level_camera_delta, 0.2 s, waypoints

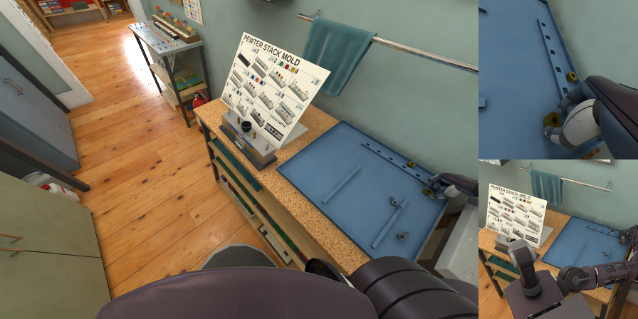R 623 491 213, 0 100 0, 11 0 99, 7, tips 13 25 104, 13 53 105, 6 36 60, -8 34 53, -18 33 48. Base. Camera 507, 0 82 57, 100 0 0

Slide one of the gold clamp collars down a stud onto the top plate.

R500500500500500500493t502514496i502486495m500500496r500500497l501501497 B500500500
